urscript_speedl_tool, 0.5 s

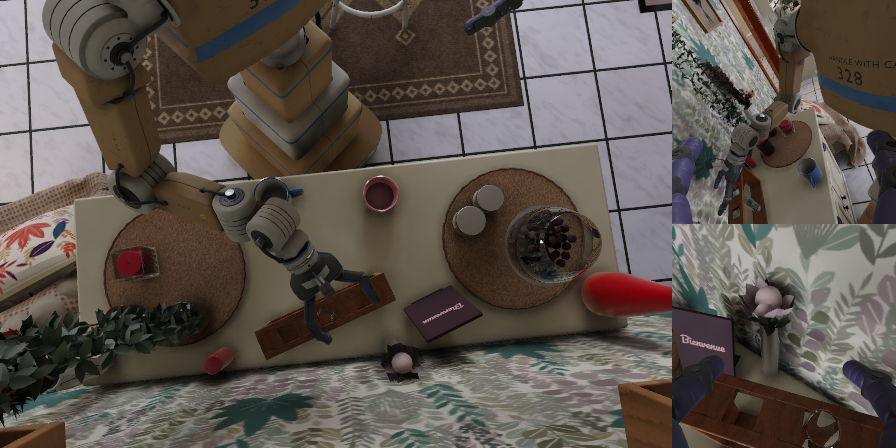R 19 858 -82, 53 53 -67, -78 -1 -62, 94, tips 0 -56 146, 0 55 146. L 146 535 348, -92 29 -28, -14 41 90, 126, tips 0 75 146, 0 -74 147. Camera 1104, -1 99 10, 100 1 0

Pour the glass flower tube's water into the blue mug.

speedl(in_tool([-0.117, 0.080, -0.077, 0.35, 0.27, -0.16]), a=5) # right
rq_move(63) # right
set_thumb([0.000, 0.000, 0.000]) # right
set_index([0.000, 0.000, 0.000]) # right
speedl(in_tool([0.001, 0.000, 0.002, 0.00, 0.00, 0.00]), a=5) # left
rq_move(0) # left
set_thumb([0.000, 0.000, 0.000]) # left
set_index([0.000, 0.000, 0.000]) # left
